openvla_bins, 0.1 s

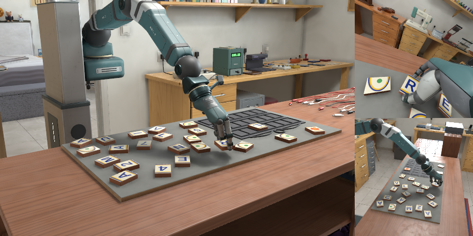R 132 68 994, 27 90 33, 28 26 -93, 34, tips 15 12 125, 15 77 125, 6 44 64. Base. Camera 384, -1 -96 -27

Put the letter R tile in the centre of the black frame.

139 120 143 128 124 125 50 128 128 128 128 128 128 128 128 128 128 128 128
